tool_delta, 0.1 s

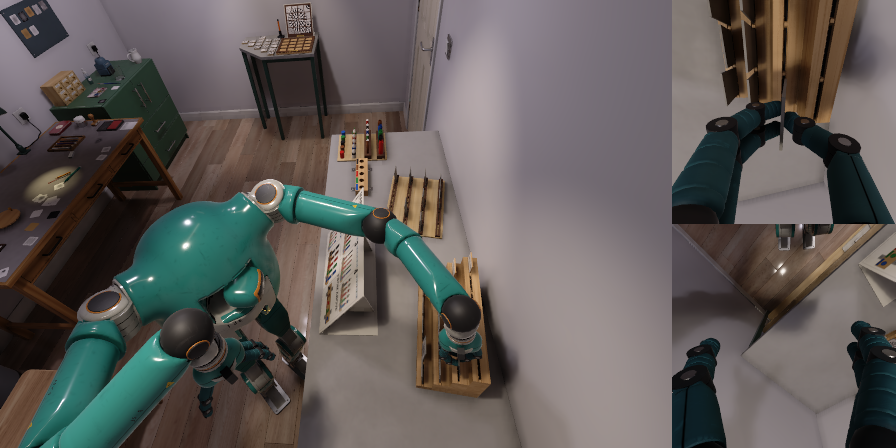R -253 675 186, 0 100 0, 68 0 73, 126, tips 0 -75 146, 12 74 147, -12 74 147. L 235 848 273, 17 98 -4, 97 -18 -19, 0, tips 0 6 145, 12 -8 146, -12 -8 146. Base. Camera 1041, -6 76 65, 100 8 0

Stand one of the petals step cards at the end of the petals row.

R500501500 L498500511499500500500t500474484i500524487m500522489 B500500500
